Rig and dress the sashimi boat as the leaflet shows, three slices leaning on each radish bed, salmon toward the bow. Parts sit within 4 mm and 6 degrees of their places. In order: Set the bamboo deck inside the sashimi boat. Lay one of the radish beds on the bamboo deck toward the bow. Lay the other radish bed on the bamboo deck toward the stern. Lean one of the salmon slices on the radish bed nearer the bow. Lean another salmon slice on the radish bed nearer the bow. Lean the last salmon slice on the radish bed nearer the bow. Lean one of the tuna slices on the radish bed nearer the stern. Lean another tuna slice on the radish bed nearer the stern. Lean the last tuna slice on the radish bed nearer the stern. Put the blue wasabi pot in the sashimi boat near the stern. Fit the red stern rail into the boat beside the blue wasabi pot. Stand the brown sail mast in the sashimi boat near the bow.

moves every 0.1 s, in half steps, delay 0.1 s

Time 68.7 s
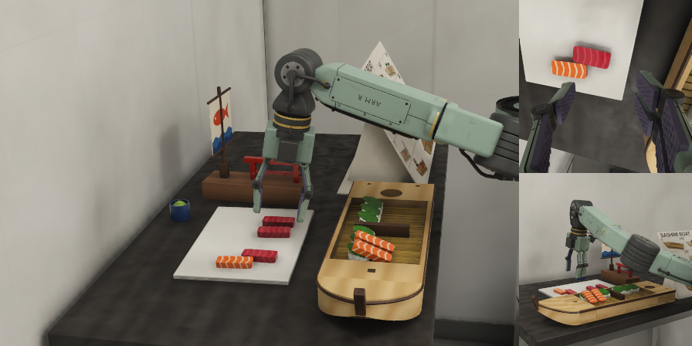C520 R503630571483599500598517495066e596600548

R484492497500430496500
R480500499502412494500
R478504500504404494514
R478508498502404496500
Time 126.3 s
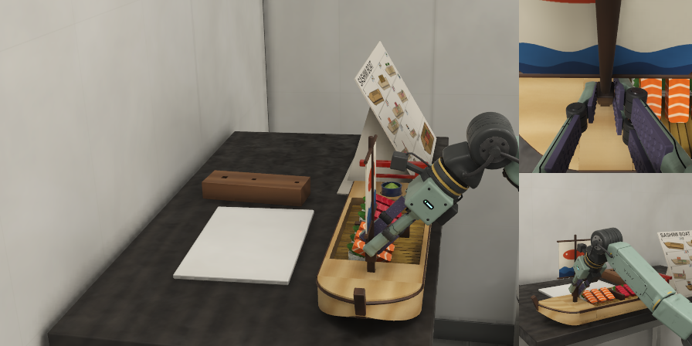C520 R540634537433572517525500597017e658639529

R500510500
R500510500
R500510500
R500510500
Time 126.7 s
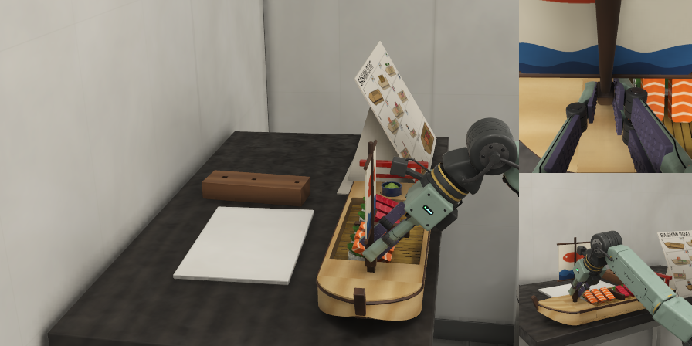C520 R540637537433572517525500597017e658640530

R500510500
R500510500
R500506500
hold
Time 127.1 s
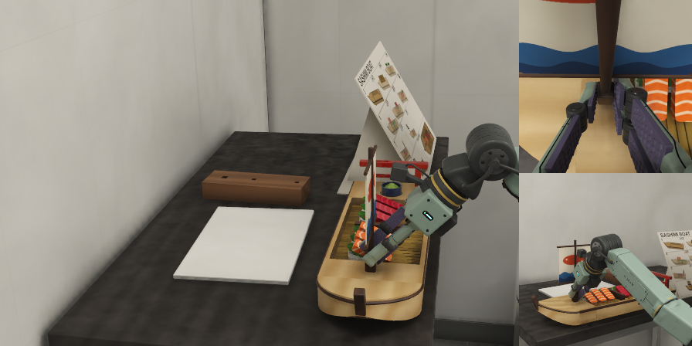C520 R540639537433572517525500597017e659642530

hold
R500502500500498500515
hold
R500502500500500500500
hold
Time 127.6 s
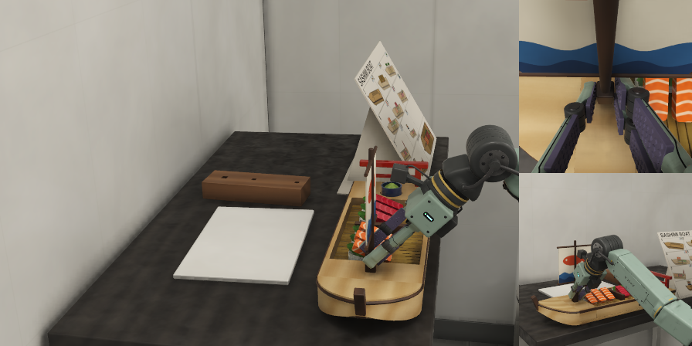C520 R540639537432572517524500597023e659642530

hold
hold
R504494498
R516484495
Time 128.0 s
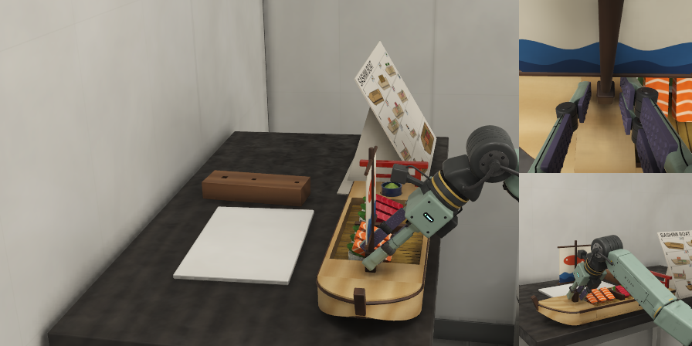C520 R540639537432572517524500597032e659642530

R528476494
R534472494
R532472492500500496500
R525472486497500490500
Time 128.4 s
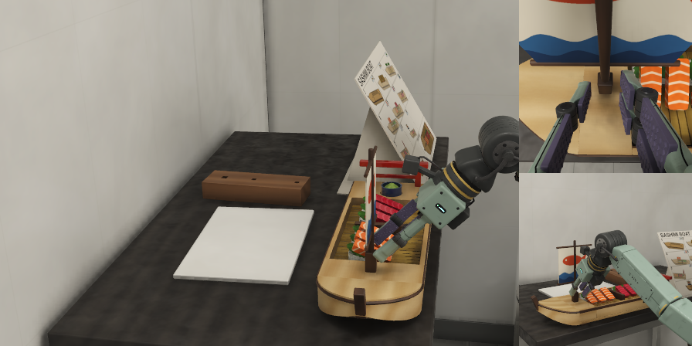C520 R546635536432572517524500597032e663641530

R523468478494500478500
R528466468491500461500
R531464462489500453500
R530470466489500457500
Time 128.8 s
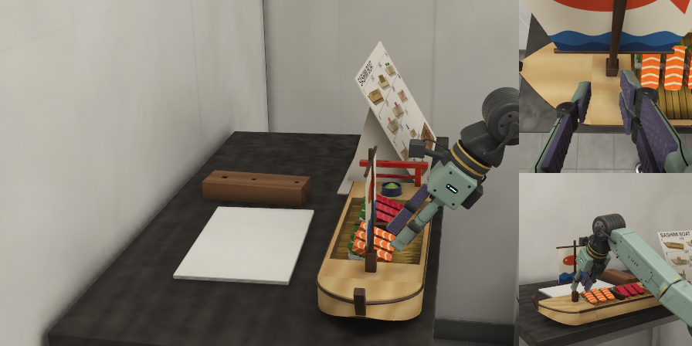C520 R552628531445583513524500597032e660627529

R522478472492500467500e469424512
R515486481494500476500e483438513
R507492489497500488500e495458510
R504496496498500494500e496484504
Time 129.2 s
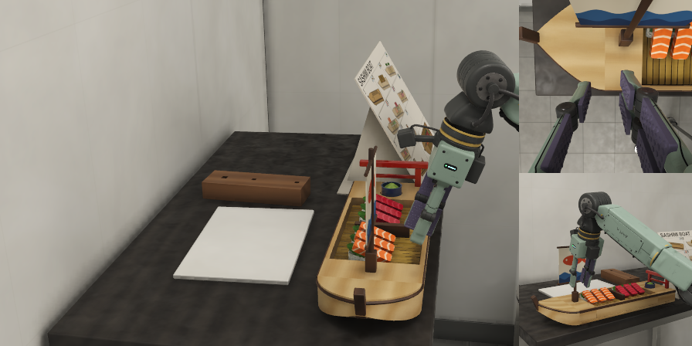C520 R556623525469595508524500597032e653610532

Re498500500
hold
R500502500
hold
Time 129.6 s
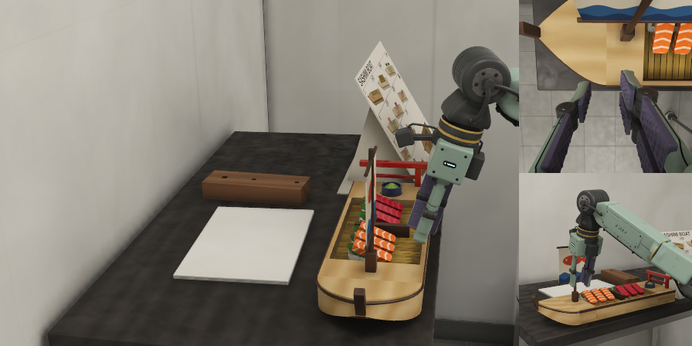C520 R557622525471595507524500597032e653608532

hold
hold
hold
hold
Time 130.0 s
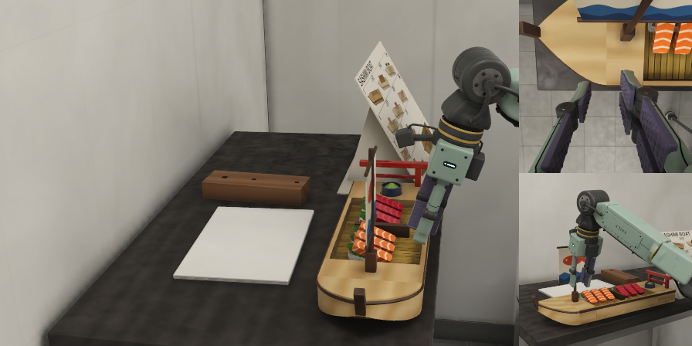C520 R557622525471595507524500597032e653608532

hold
hold
hold
hold
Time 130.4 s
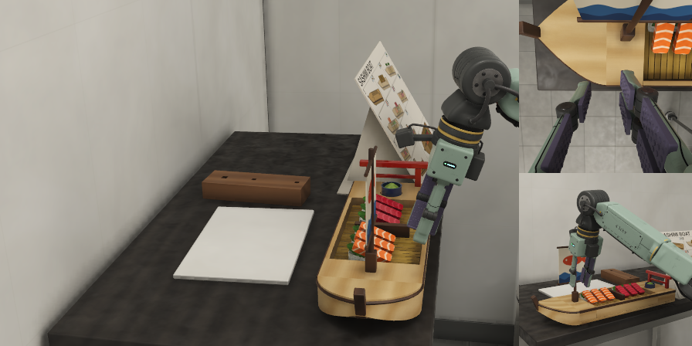C520 R557622525471595507524500597032e653608532

done
